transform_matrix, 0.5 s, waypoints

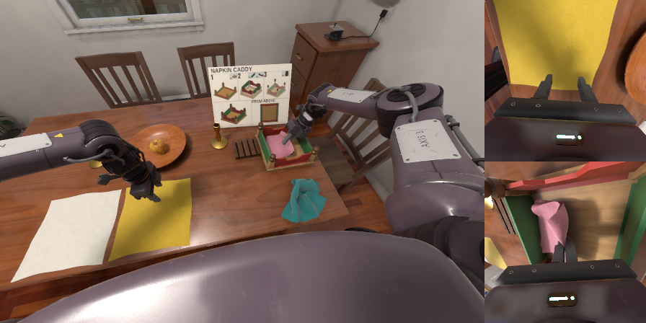R 594 -332 56, 0 43 -90, -1 -90 -43, 3. L 422 240 111, 0 0 -100, 100 -1 0, 50. Base. Head -12 56. Camera 126 -15 665, 54 -12 -83, -21 -98 0
right matrix: 1.000 -0.009 0.000 0.594 -0.008 -0.903 0.429 -0.332 -0.004 -0.429 -0.903 0.056; gripper: 0.003
left matrix: 0.013 1.000 0.002 0.422 1.000 -0.013 -0.001 0.240 -0.001 0.002 -1.000 0.111; gripper: 0.050
base: 0.000 0.000 0.000
head: -0.208 0.976

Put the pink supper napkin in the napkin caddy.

right matrix: 1.000 -0.008 -0.002 0.594 -0.007 -0.884 0.468 -0.356 -0.006 -0.467 -0.884 0.039; gripper: 0.000
left matrix: 0.013 1.000 0.001 0.422 1.000 -0.013 -0.002 0.240 -0.002 0.001 -1.000 0.111
